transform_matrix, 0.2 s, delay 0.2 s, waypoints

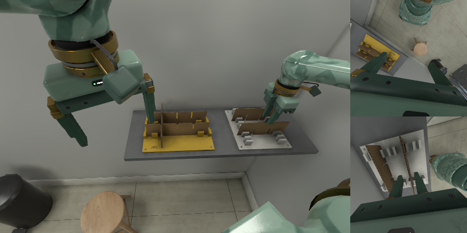R 355 -532 110, -1 0 -100, -92 40 1, 30. L 347 -27 327, 0 0 -100, 0 100 0, 110. Base. Camera 135 -36 544, 63 -31 -72, -44 -90 0
right matrix: -0.395 -0.919 -0.012 0.355 -0.919 0.395 -0.004 -0.532 0.008 0.009 -1.000 0.110; gripper: 0.030
left matrix: -1.000 0.000 -0.001 0.347 0.000 1.000 0.000 -0.027 0.001 0.000 -1.000 0.327; gripper: 0.110
base: 0.000 0.000 0.000

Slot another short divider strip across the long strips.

right matrix: -0.396 -0.918 -0.012 0.355 -0.918 0.396 -0.005 -0.532 0.009 0.009 -1.000 0.085
left matrix: -1.000 0.000 0.000 0.347 0.000 1.000 0.000 -0.026 0.000 0.000 -1.000 0.327
